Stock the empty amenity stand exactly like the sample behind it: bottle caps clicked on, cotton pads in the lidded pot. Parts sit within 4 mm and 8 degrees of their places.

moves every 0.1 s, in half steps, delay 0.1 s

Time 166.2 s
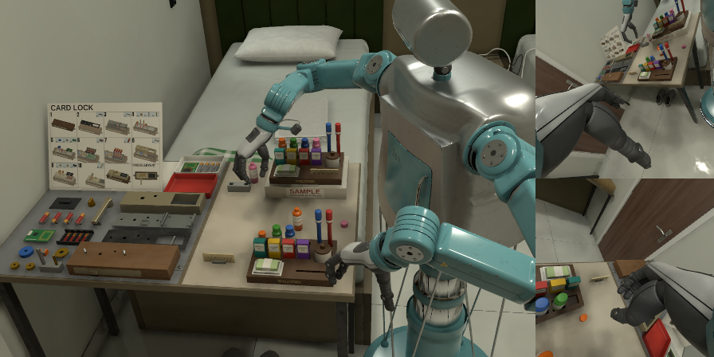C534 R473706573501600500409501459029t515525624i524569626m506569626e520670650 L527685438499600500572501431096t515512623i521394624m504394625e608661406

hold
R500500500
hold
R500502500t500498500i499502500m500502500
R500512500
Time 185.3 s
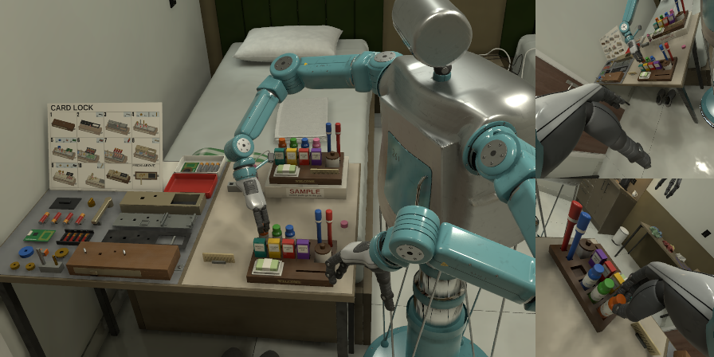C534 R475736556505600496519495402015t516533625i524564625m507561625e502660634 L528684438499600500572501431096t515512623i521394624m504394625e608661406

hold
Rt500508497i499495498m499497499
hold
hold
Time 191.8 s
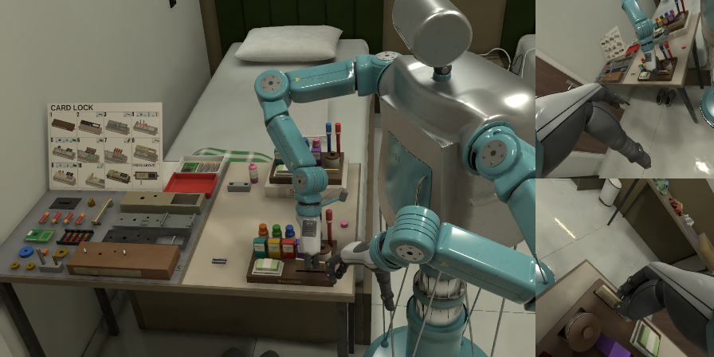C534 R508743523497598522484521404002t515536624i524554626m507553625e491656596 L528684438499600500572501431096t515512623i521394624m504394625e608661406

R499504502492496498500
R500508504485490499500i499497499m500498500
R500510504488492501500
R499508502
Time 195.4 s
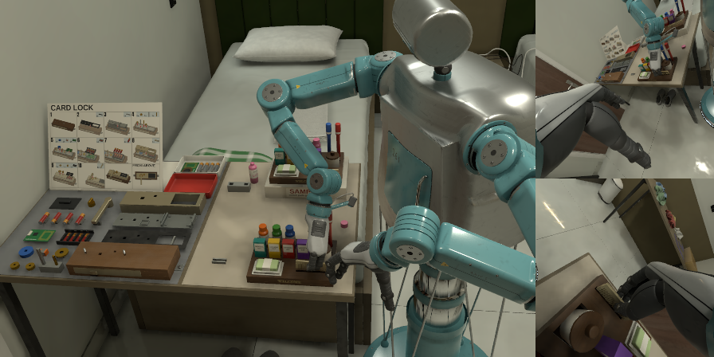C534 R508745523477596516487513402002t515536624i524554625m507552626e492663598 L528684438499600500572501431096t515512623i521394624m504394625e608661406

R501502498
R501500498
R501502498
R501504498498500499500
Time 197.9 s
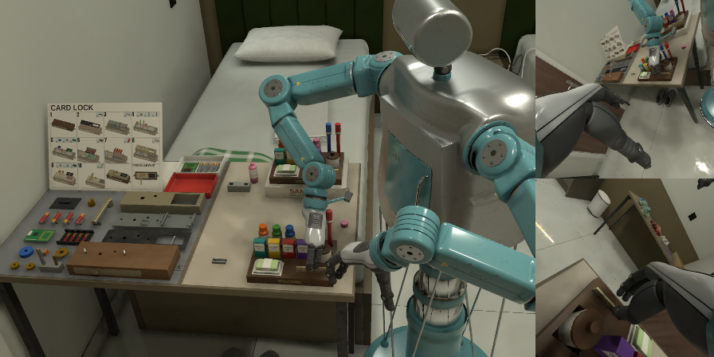C534 R508740524482598501488499401027t515526624i524567626m507568625e493662610 L528684438499600500572501431096t515512623i521394624m504394625e608661406

R530476503501490498500
R547490508500486496500e499492497
R565500517500478496500e500498500
R576506522501472494500e501502503
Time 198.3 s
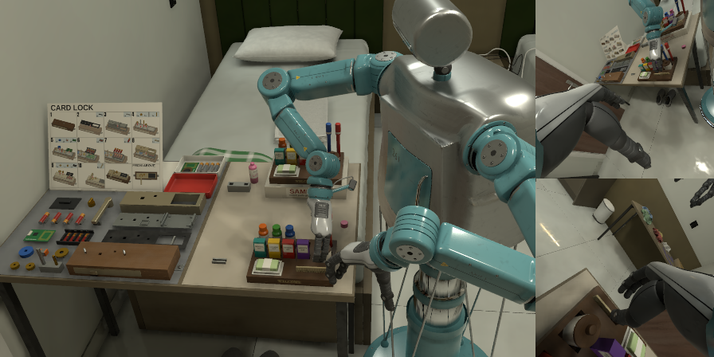C534 R516736525483599499496499400033t515523624i524571626m506571625e493660610 L528684438499600500572501431096t515512623i521394624m504394625e608661406

R580512533502466492500e504504511
R581516544502464492500e505504518
R572518558502464492500e505498525
R562520569504464493500e510498538
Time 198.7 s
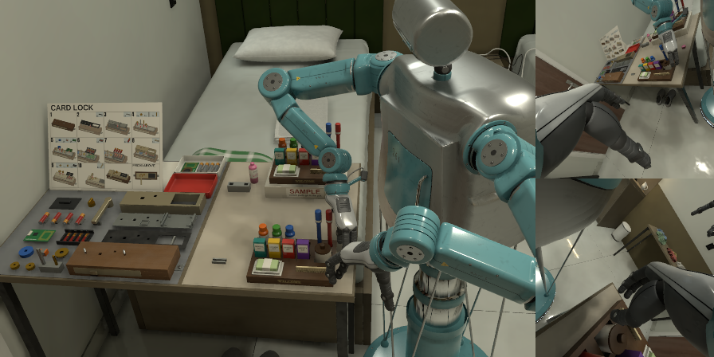C534 R533738533488599497521499402033t515523624i524571626m506571625e494661614 L528685438499600500572501431096t515512623i521394624m504394625e608661406

R546522579504462493500e518496558
R532524585504462491500e522488564
R514526589506462492500e515466555
R500524589505464494500e511452537
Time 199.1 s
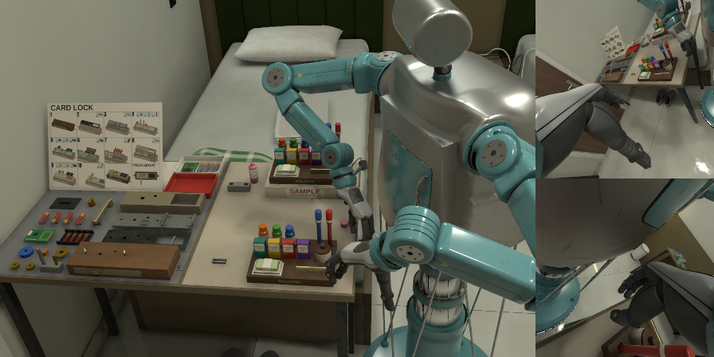C534 R542743550495600497547500412033t515523624i524571626m506571625e498658626 L528684438499600500572501431096t515512623i521394624m504394625e608661406

R486520578504470496500e516462539
R480516564504478496500e524484546
R479514556504482496500e528494547
R476512557504484497500e533498550
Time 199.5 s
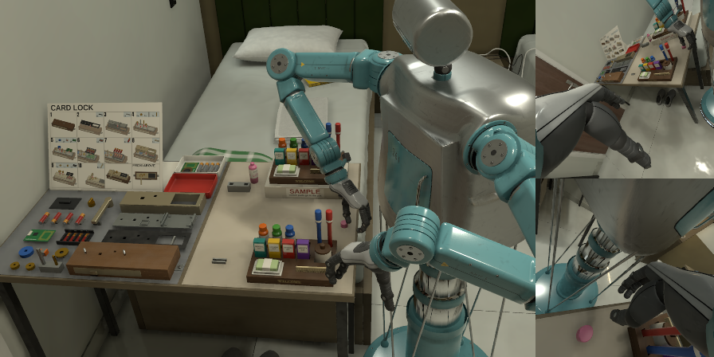C534 R540747566499600499564500423033t515523624i524571626m506571625e503653636 L528685438499600500572501431096t515512623i521394624m504394625e608661406

R473510554503488499500e539502553
R479508543e535506542
R484506528500496500500e526506529
R492502512e513504513
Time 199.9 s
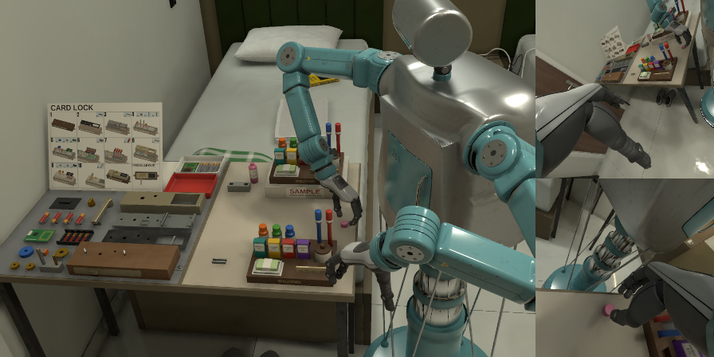C534 R535749576500600499569500427033t515523624i524571626m506571625e510654645 L528684438499600500572501431096t515512623i521394624m504394625e608661406

hold
R500500500
hold
hold
R500506500
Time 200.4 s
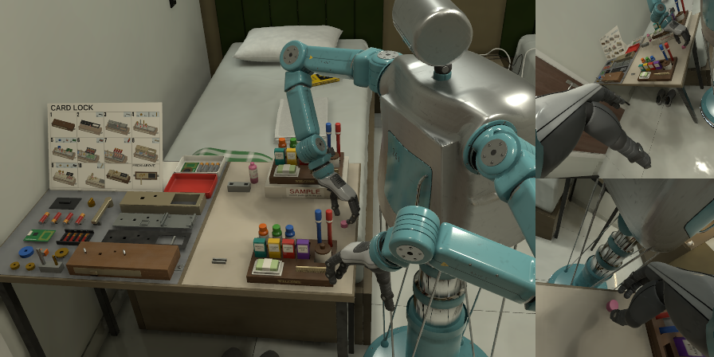C534 R534749577499600499570500428033t515523624i524571626m506571625e511654646 L528685438499600500572501431096t515512623i521394624m504394625e608661406

R500514500e501514498
R500522500e503522499
R499526502t500503500i500497500m500497500e504526500
R499524502t500505500i500494500m500495500e504524500
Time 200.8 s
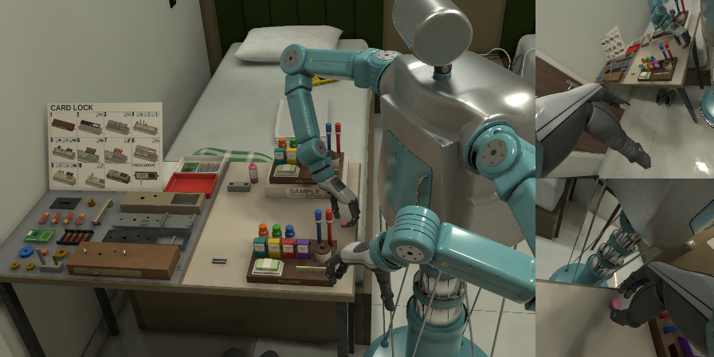C534 R534753577500600500570500428032t515523624i524570626m506571625e511658645 L528685438499600500572501431096t515512623i521394624m504394625e608661406

R500518500m500495500e503518499
Rt500504500i500494500m500495500e501508498
R500502500t500504500i500494500m500495500
Rt500504500i500494500m500495500
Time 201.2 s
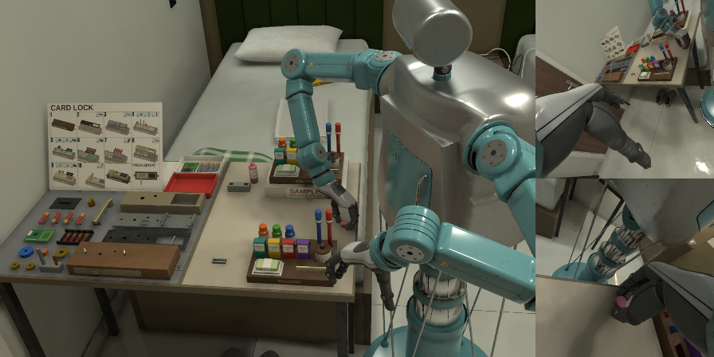C534 R534756577500600499570500428020t515528624i524563626m506564626e511660645 L528684438499600500572501431096t515512623i521394624m504394625e608661406

Rt500504500i500494500m500494500
Rt500499500i500493499m500494499
Rt500502500i500497499m500498499
Rt501507498i499497498m500498498
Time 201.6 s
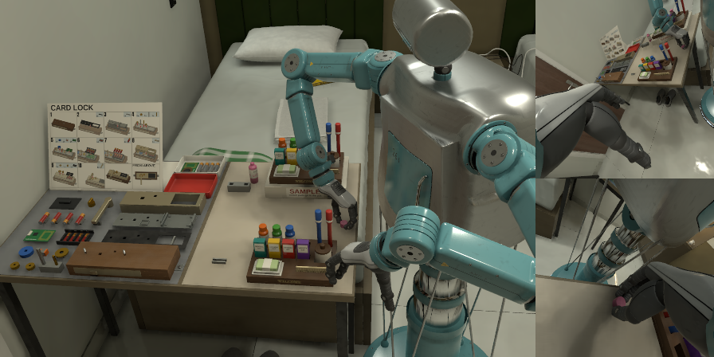C534 R534756577500600499570500428016t515528625i524558626m506560626e511660645 L528685438499600500572501431096t515512623i521394624m504394625e608661406

R500492500i499499499
R499478502i499497499m500497499e516496517
R491458509500502500500e537492538
R481446520498506499500e557488553
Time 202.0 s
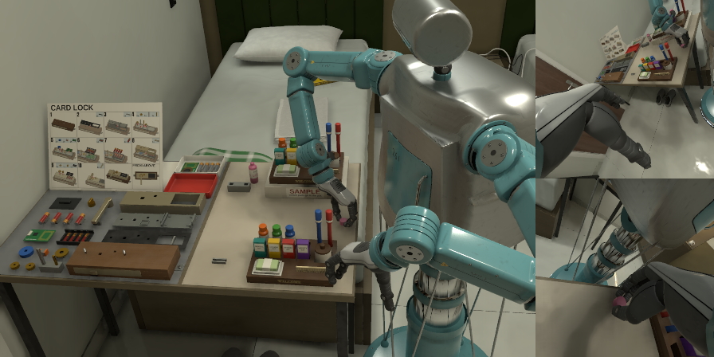C534 R534751578499600500569500428015t515530624i524560626m506561625e515659649 L527685438499600500572501431096t515512623i521394624m504394625e608661406

R464440536496514500500e576480562
R449442553495520502500e589472564
R439450565492528503500
R434458570489534504500
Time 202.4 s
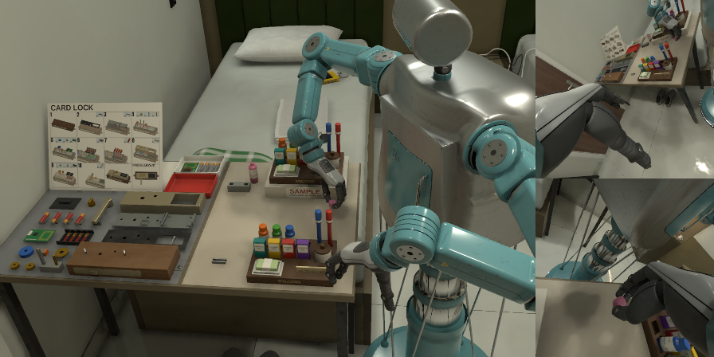C534 R524739588498600495558497419015t515530624i524560626m506561625e533654662 L528684438499600500572501431096t515512623i521394624m504394625e608661406

R433466572488536505500
R433472572488536505500
R430476573490536506500
R430478573492538507500e549498513
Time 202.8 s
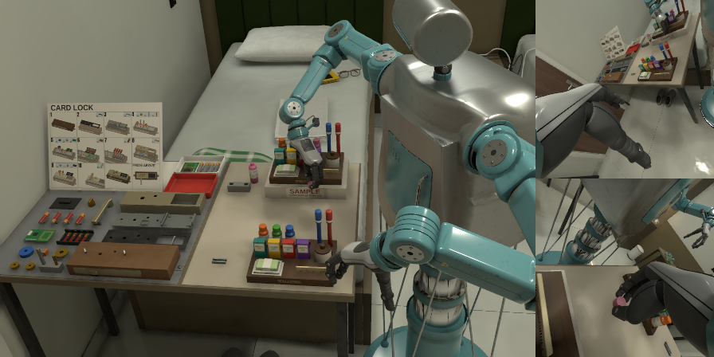C534 R509732603492599488535492407015t515530624i524560626m506561625e549650668 L528685438499600500572501431096t515512623i521394624m504394625e609661406

R430482573492538507500e539504511
R432486574492536507500
R430490574491536509500
R430494574493536510500
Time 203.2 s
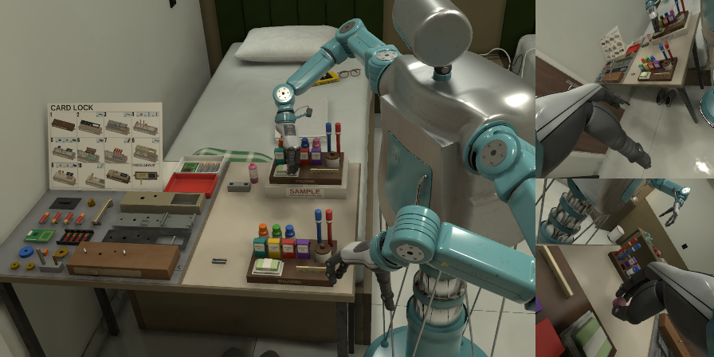C534 R494729619483597485509486401015t515530624i524560626m506561625e555651669 L528684438499600500572501431096t515512623i521394624m504394625e608661406

R430496573495536511500
R430498573495536511500
R433504572495534511500
R435510568497528510500
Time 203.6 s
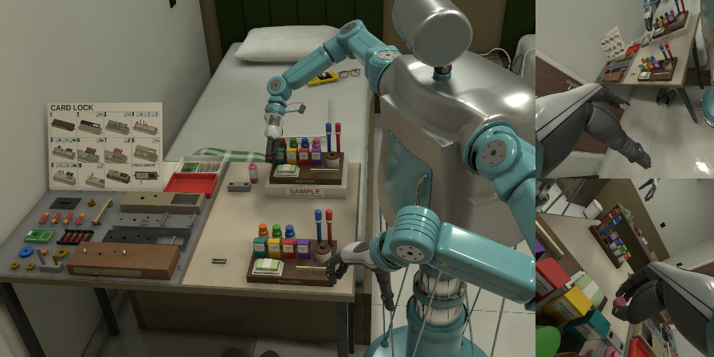C534 R477729636471595486482481403015t515530624i524559626m506561625e554652669 L528684438499600500572501431096t515512623i521394624m504394625e608661406

R443518561499518506500
R454524548500510504500
R471526528499506502500
R487522513
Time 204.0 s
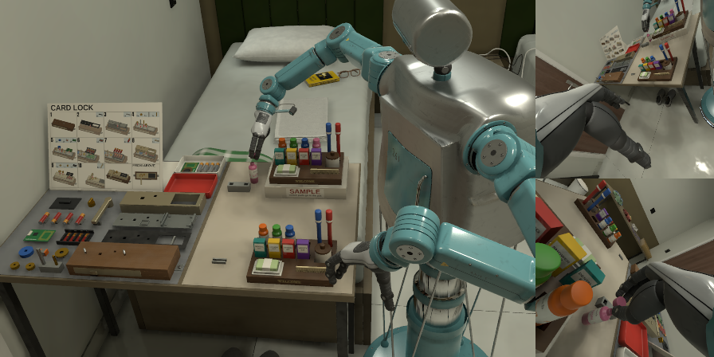C534 R469733645468594488476479405015t515530624i524559626m506561625e545653667 L527685438499600500572501431096t515512623i521394624m504394625e608661406

R495512506
R497504501502500501500
hold
hold
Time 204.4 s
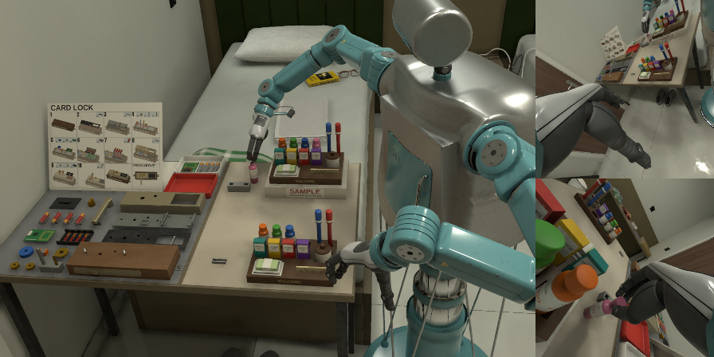C534 R468734646468594488476480405015t515530624i524559626m506561625e544654666 L528684438499600500572501431096t515512623i521394624m504394625e608661406

R502502496506502496500
R501504494514502494500
R501502494517502493500
R499502493514502494500
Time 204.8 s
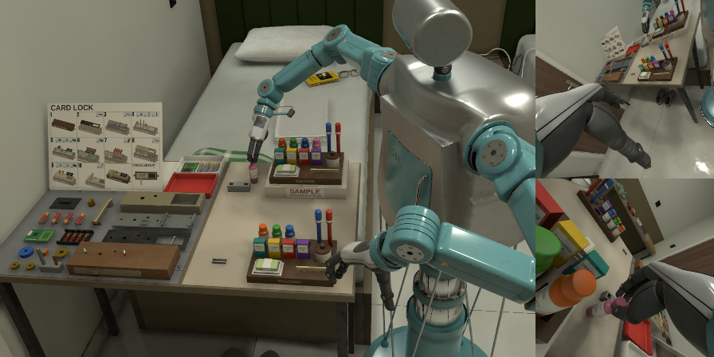C534 R468735645471596496474489404015t515530624i524559626m506561625e545653667 L528684438499600500572501431096t515512623i521394624m504394625e608661406

R499508497
R498510499503500499500
R497508501
R496502498
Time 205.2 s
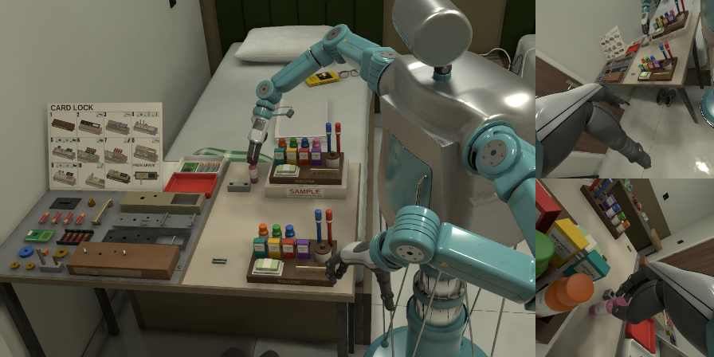C534 R468737645473596500474492404015t515530624i524559626m506561625e544653667 L528684438499600500572501431096t515512623i521394624m504394625e608661406

R496500500
R493500501t500507499i500497500
R493502501499500493500
R496502500500500487500
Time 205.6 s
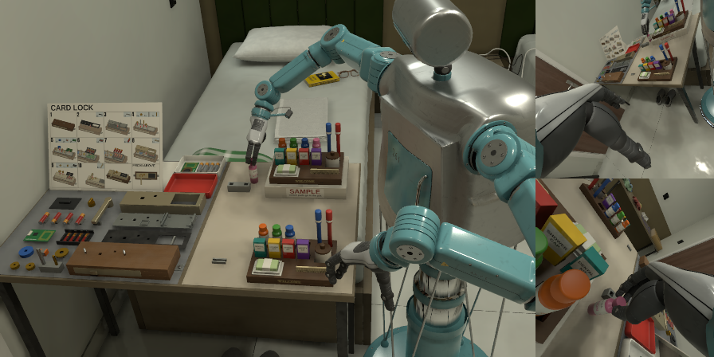C534 R467737645475597500474493404015t515530625i524560626m507561626e541653666 L528684438499600500572501431096t515512623i521394624m504394625e608661406

R496500500499500484500
R496500500499500484500
R496500500499500484500
R497502501501500485500
